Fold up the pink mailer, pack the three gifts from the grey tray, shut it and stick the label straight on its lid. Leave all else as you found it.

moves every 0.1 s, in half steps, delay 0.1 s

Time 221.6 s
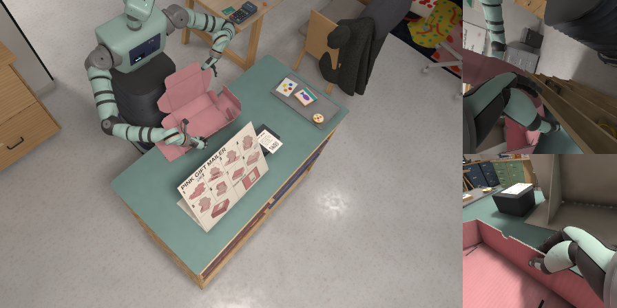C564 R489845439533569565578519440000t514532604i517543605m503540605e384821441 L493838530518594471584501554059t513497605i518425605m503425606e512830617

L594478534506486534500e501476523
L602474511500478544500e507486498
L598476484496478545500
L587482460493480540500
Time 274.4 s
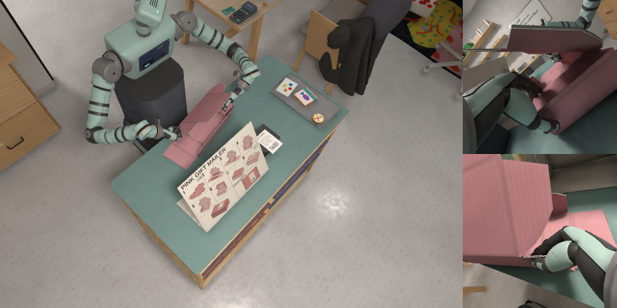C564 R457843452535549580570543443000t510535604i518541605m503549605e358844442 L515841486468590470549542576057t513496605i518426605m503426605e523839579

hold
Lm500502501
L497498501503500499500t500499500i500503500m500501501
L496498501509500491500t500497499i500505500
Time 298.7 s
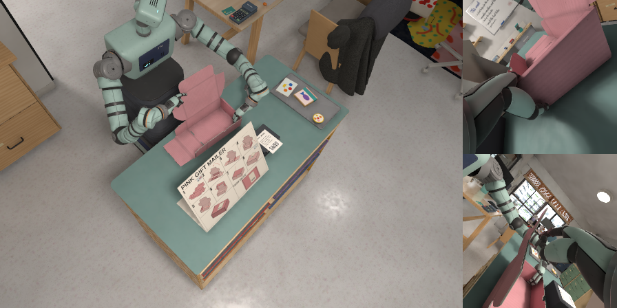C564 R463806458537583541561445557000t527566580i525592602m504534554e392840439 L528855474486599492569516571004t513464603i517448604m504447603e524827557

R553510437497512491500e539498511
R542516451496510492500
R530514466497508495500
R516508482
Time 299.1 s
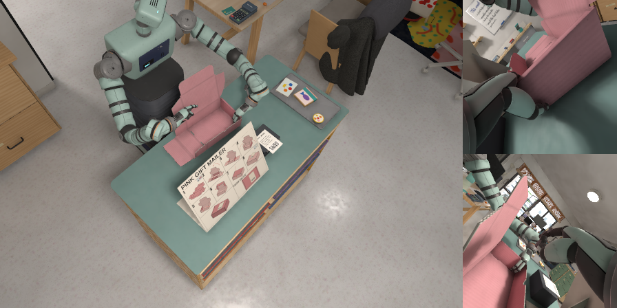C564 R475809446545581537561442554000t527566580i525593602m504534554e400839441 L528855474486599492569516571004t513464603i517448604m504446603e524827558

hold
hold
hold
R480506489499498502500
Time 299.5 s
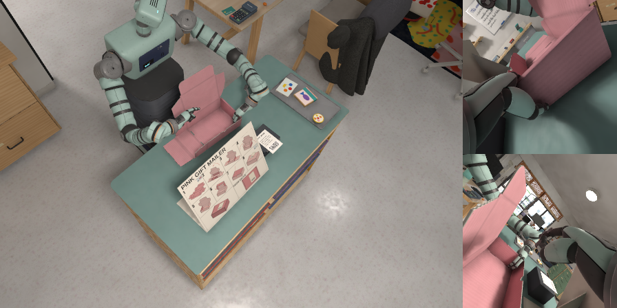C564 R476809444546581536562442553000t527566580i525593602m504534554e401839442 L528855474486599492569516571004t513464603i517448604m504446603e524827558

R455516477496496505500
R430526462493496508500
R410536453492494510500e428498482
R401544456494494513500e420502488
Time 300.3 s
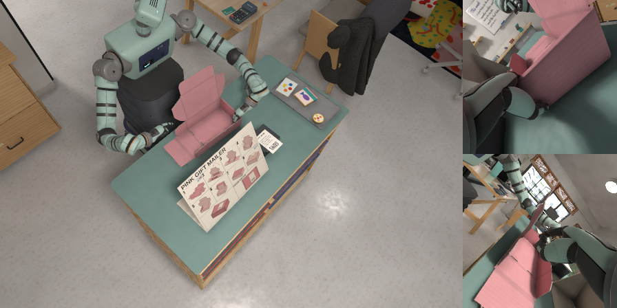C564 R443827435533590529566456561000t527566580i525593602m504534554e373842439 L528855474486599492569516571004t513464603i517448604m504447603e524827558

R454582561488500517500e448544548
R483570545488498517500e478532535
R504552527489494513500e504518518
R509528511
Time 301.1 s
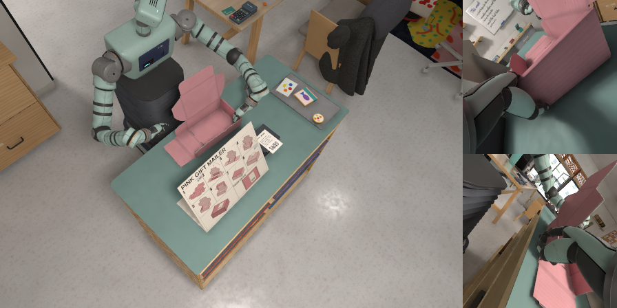C564 R436846445520596519570473566000t527566580i524593602m504534554e362852449 L528855474486599492569516571004t513464603i517448604m504447603e523827557

R523506506497500501500
R547514503497500503500
R561512480497500503500
R565504458e571488482
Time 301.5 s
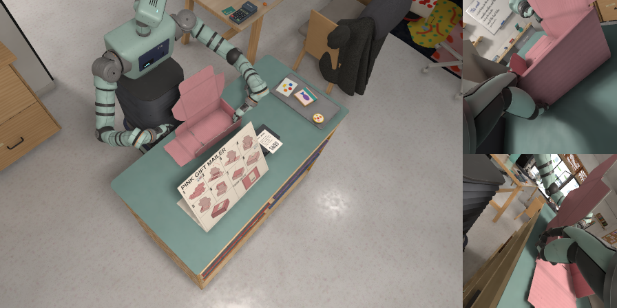C564 R443848445518597518570475567000t527566580i524593602m504534554e367853449 L528855474486599492569516571004t513464603i517448604m504446603e523827557

R571498456497504501500e581486485
R579494472i500501499e583486492
R582494502498504499500e579494503
R578494530i498502499e570502517
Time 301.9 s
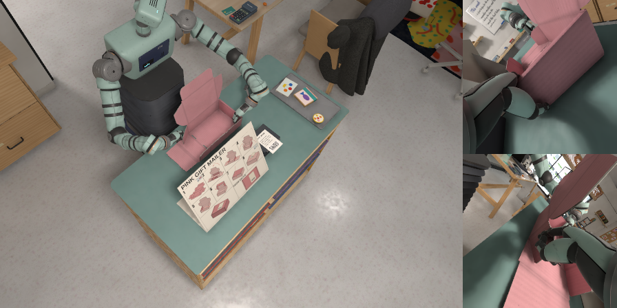C564 R459849437517597517571476566000t527566580i526591603m504534554e383849445 L528855474486599492569516571003t514464603i517448604m504447603e524827557

R560494547e552508522
R540496556498500499500e534512524
R525500557498498499500e524514523
R517502550497496501500i497502499 Lm500501499
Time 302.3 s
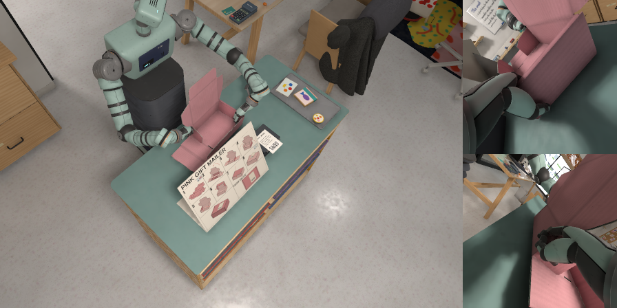C564 R470848447519597517571475566000t527566580i528591602m504533552e394851449 L529855475486599492569516571004t514466604i517450604m504450602e524827558

R511504531i496502499
R507500511499502504500i496503499 Li500512495
R503484491499506504500i495501500m500501502 Lt505472484
R503468473499512504500
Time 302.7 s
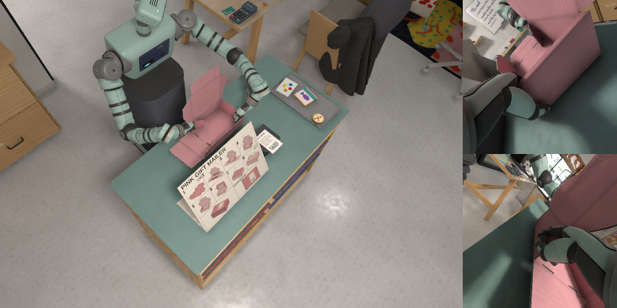C564 R472848452519597517570475567000t527566580i527591602m504534553e395852452 L529855475486599492569516571004t514467604i517450603m504450602e524827558

R499452458499520504500i495502500
R495442446498526506500i494503500e503462465 Lt503474486i500515493
R492444449497524503500i490505499 Lt502477488i500518493
R490454461497522501500
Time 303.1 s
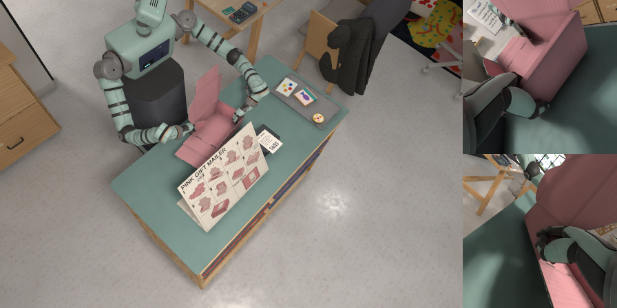C564 R472838442517598514579478558000t527566580i532591602m505536556e396846445 L528854474485598492569517571003t516463602i517446604m504448602e524827557

R492474478i491503499m500499499
Ri496503499m500499499
R500496500498502499500i498502499 Lt498478488i500520492m500501501
Ri500502499
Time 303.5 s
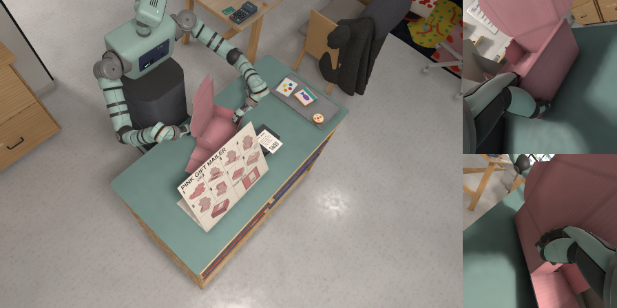C564 R471834438518598511583479552000t527566580i519594602m505534554e395842442 L528855474485599492568516571002t518463603i517446604m504449602e524827558

Ri501500499
Ri501502499 Lt495478488i497519492m500502499
Ri501500499
R496496501i501500500
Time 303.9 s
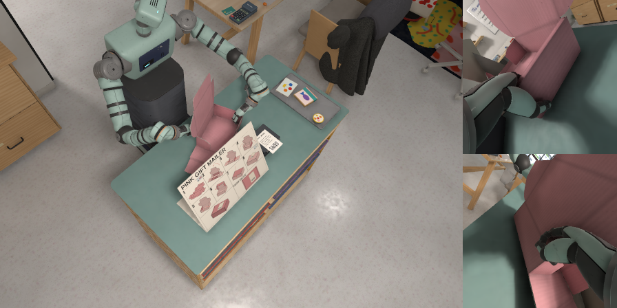C564 R471834438518598511583479552000t527566580i521594601m505534554e395842442 L529855474485599492568516571002t519463603i519446604m504450602e524827558

R480494502i499500500
R460490499i502500500
R442488491502502501500i503499501
R428486482e445498488
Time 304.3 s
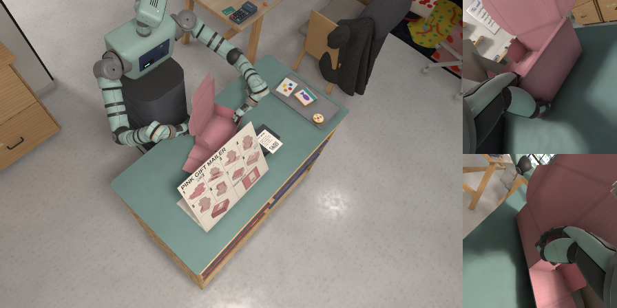C564 R465833438518598510583479551000t527566580i522593601m505534554e391842441 L529855474485599492568516571002t518463603i518446604m504450602e524827558

R418486468500504500500e438496490 Lt494478488
R415488457500506500500e432490490
R420490444499510502500i500499500e435486491
R429494436499512502500e448486493
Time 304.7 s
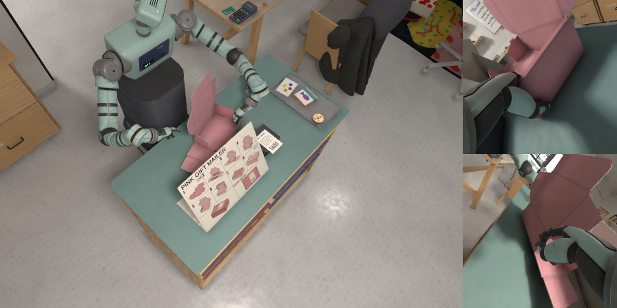C564 R448830429519598510585479548000t527566580i524593602m505534554e376841438 L528855474485599492569516571003t517463603i518446604m504450602e524827558

R444496439500512500500e464488494
R460496451500512500500e480490497
R479496474499508502500
R494498494
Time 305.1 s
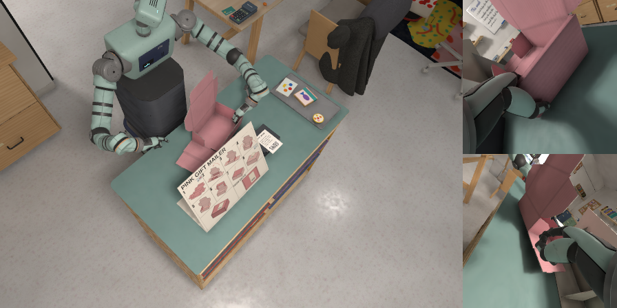C564 R437830417520598509589478540000t527566580i524592602m505534554e367839437 L528855474485599492569516571003t516463603i518446604m504449603e524827557

Lt495478488
hold
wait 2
L499500502500504500500
L501500503500508500500
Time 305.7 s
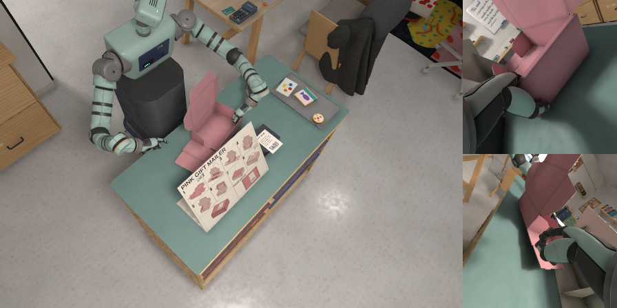C564 R437830417519598508590479539000t527566580i524592602m505534554e366838437 L528855474485599492569516571003t516463603i518447604m504449603e523827557

L501498503500512500500t494478488
L499496502498516499500
L500496500498520499500
L500498500500520500500
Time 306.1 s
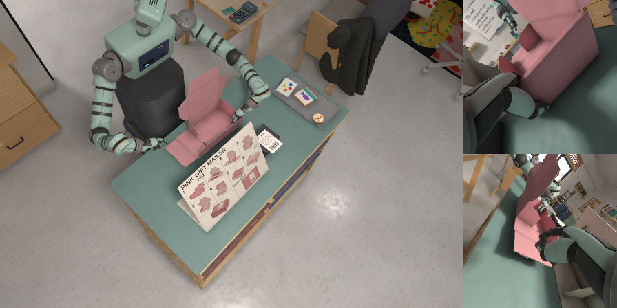C564 R437830416519598508590479539000t527566580i524592602m505534554e366838437 L529855474484599494575516564004t513464603i518448604m504447603e523825554

L499498502500520500500
L499496502498518499500t499478488i498515493m500507497
L499498502498514499500
L501498503500508500500
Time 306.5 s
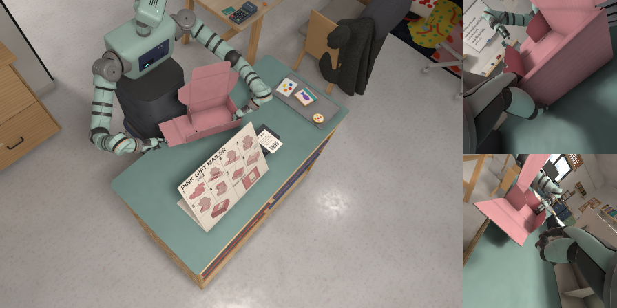C564 R437830416519598508590479539000t527566580i524592602m505534554e366838437 L529855474484599496584516552004t511464603i517449604m504446603e522822549

L499498504500504500500
hold
Lt501478488
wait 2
L499496504500498500500
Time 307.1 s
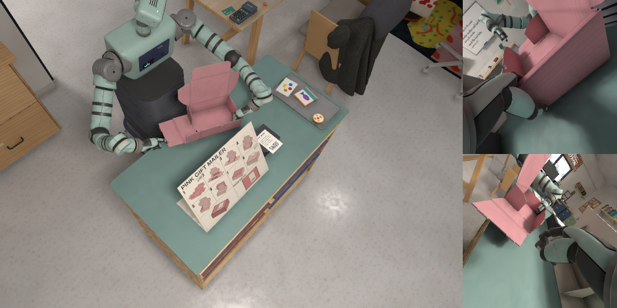C564 R437830416519598508590479539000t527566580i524592602m505534554e366838437 L529855474484599497585516550004t510464603i516448604m504447603e521820547

L499496504500494500500
L499498504498488499500t502477488
L499498504498484499500
L498496506498478499500
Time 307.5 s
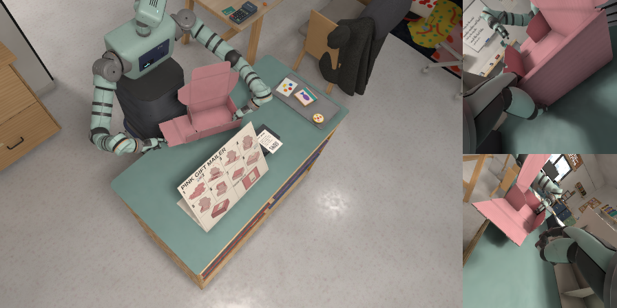C564 R437830416519598508590479539000t527566580i524592602m505534554e366838437 L529855474484599496583515554004t510464603i516449603m504447603e522822549

L496498505499474502500
L497496503500476500500
L497496503501478498500t505477488i501514495m500508497
L495496503503482497500
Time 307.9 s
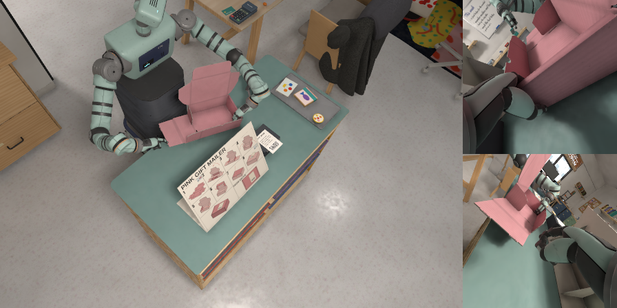C564 R437830417519598508590479539000t527566580i524592602m505534554e366838437 L528854474486599494572514568004t508464603i516450603m504446603e523826555

L496494501504486495500
L496494501506492494500
L496494501509496492500t506476487
L496494499507500492500
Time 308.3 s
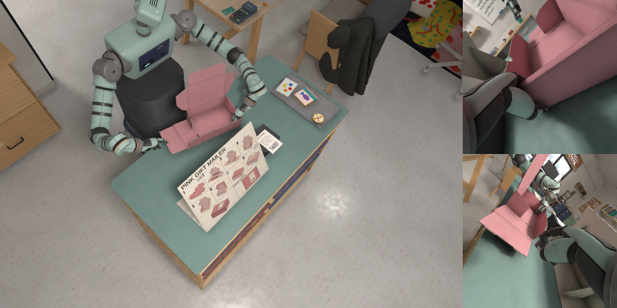C564 R437830417519598508590479539000t527566580i524592602m505534554e366838437 L528854474490599497565509576004t509464603i518450604m504446604e524826558

L496494499506500496500
hold
Lt507476487
hold
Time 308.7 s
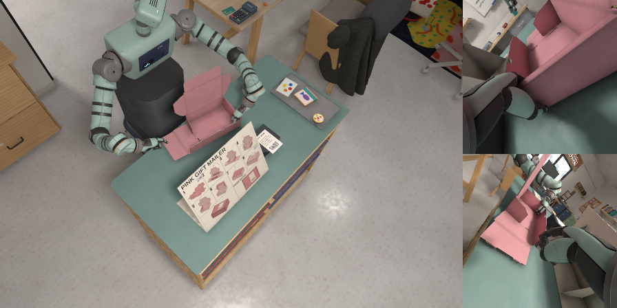C564 R437830416519598508590479539000t527566580i524592602m505534554e366838437 L528854473495600502565502576004t509464603i518450604m504446604e524824557

hold
hold
hold
L501496504
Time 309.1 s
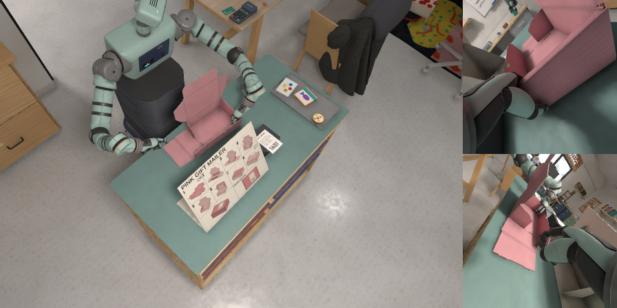C564 R437830416519598508590479539000t527566580i524592602m505534554e366838437 L528854473494600502565502576004t512464603i518449604m504447603e524824557

hold
L499496504
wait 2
L499494502t504481491i499511495m500506497
Lt501493498i499504499m500502500
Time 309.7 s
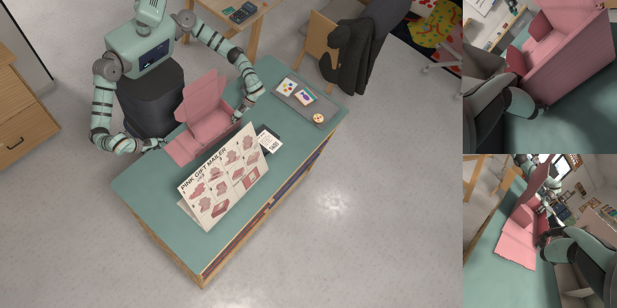C564 R437830416519598508590479539000t527566580i524592602m505534554e366838437 L528854474494600502565502576004t512464603i518449604m504447603e524824557

L499492504t500501500i500499500m500499500
L496490505499502502500t500501500
L487488513501508509500t500501500i501499500m500498500
L478490522501514515500t500501499i500498500m500497500
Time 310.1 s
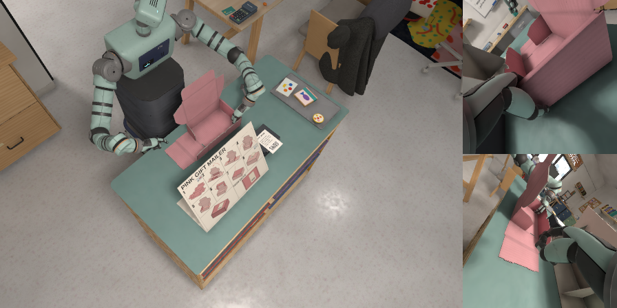C564 R437830416519598508590479539000t527566580i524592602m505534554e366838437 L527853474494600501565503576008t511467604i518447604m504446604e525824557

L473492529504516518500t500507499i500494500m500494500
L470494534506516519500t501517500i500487500m500490501
L472498535509512518500t501515501i500490501
L475500530508508515500i499496501m500496501
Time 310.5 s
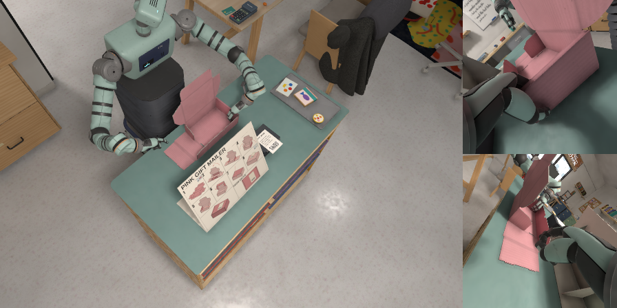C564 R437830416519598508590479539000t527566580i524592602m505534554e366838437 L521852479482598506572509568022t511474604i518441605m504439604e525824559

L485498518505504510500i499502500m500501500
Lm500503500
hold
hold
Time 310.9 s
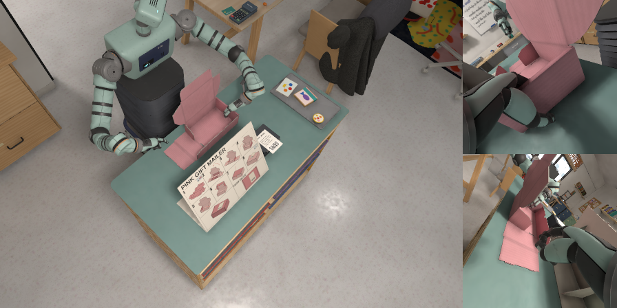C564 R437830417519598508590479539000t527566580i524592602m505534554e366838437 L518852483475596510574512566034t512484604i518437605m504437605e525825560

L494492504500498500500t501495500i500504500m500504500
L491486508498494499500
L486488510498490499500i500504500m500504500
L481494513499488502500t500496500i500504500m500504500
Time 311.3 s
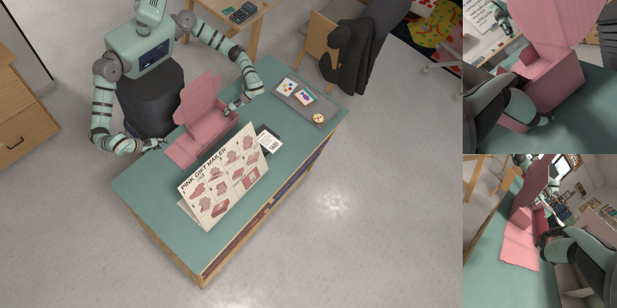C564 R437830416519598508590479539000t527566580i524592602m505534554e366838437 L517851484475596509573512568028t513481604i518441605m504440605e526825562

L483500513499490502500t500496500i500504500m500504500
L487506513497492501500t500496500i500504500m500504500
L493508508t500496500i500504500m500504500
L497508503499498502500t500496500i500504500m500504500
